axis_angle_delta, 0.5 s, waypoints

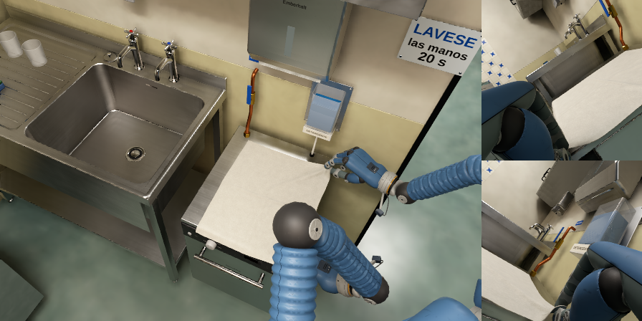R 781 -280 32, 63 33 -71, 62 33 71, 0, tips 26 64 196, 31 87 199, 11 72 101, -19 69 90. L 447 39 28, 30 23 -93, -73 -57 -38, 0, tips 26 -63 196, 31 -87 198, 11 -72 101, -19 -69 90. Camera 28 428 1335, 56 -23 -80, -35 -94 2

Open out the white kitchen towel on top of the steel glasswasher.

right position: 0.1 0.2 0.0; thumb: 0.3 1.5 -0.6; index: 0.3 -1.6 -0.6; middle: 0.0 0.0 0.0; ring: 0.0 0.0 0.0
left position: 0.0 0.2 0.0; thumb: 0.2 -1.4 -0.5; index: 0.2 1.4 -0.5; middle: 0.0 0.0 0.0; ring: 0.0 0.0 0.0
